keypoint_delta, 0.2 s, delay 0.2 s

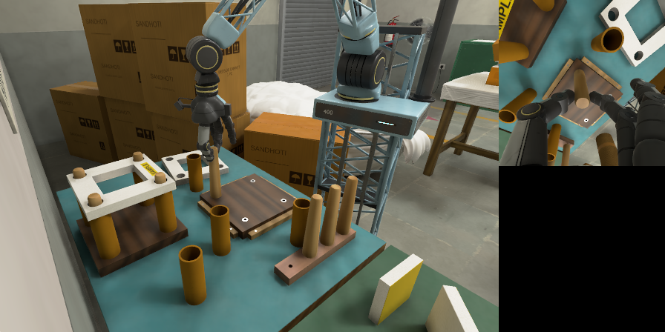R -110 375 803, 2 100 6, 29 -6 95, 23, tips 0 -24 176, 30 94 177, 0 22 178, -30 94 177. Base. Camera 1453, 0 47 88, 100 0 0

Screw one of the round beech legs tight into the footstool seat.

R504500500511501495478501507t500498500i500500500m500502500r500500500 B500500500
